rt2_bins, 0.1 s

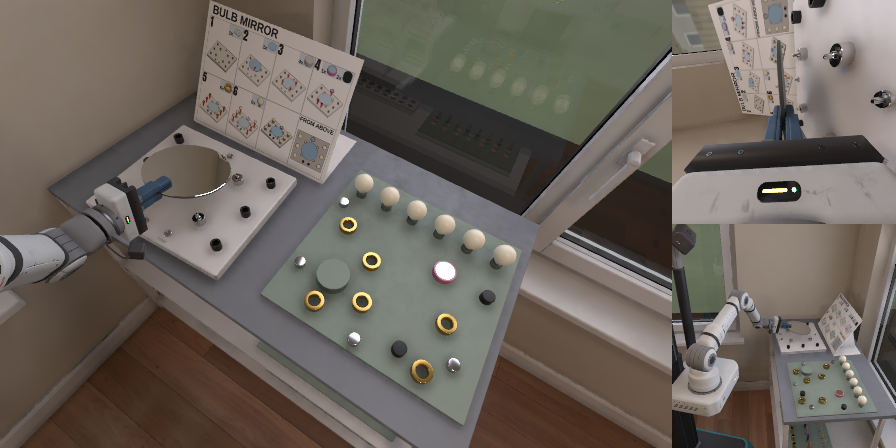R 347 706 110, 91 37 -20, -19 -7 -98, 5. Base. Camera 289 159 671, 41 39 -82, 77 -64 8

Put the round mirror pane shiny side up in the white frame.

0 128 129 123 128 128 128 255 128 128 128
